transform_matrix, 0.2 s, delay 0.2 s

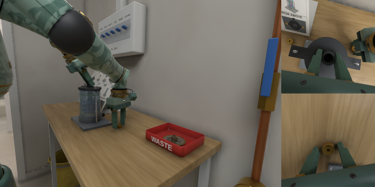R 485 -137 19, 0 1 -100, -94 -35 -1, 42. L 414 2 187, 52 0 -85, 0 -100 0, 27. Base. Camera 177 -655 240, 63 77 -14, 78 -63 3
right matrix: 0.348 -0.937 0.004 0.485 -0.937 -0.348 0.010 -0.137 -0.008 -0.007 -1.000 0.019; gripper: 0.042
left matrix: 0.853 0.004 0.523 0.414 0.005 -1.000 -0.002 0.002 0.523 0.004 -0.853 0.187; gripper: 0.027
base: 0.000 0.000 0.000

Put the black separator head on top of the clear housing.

right matrix: 0.348 -0.937 0.010 0.484 -0.938 -0.348 0.004 -0.136 0.000 -0.011 -1.000 0.017; gripper: 0.000
left matrix: 0.852 0.002 0.523 0.414 0.005 -1.000 -0.003 0.003 0.523 0.005 -0.852 0.185; gripper: 0.046
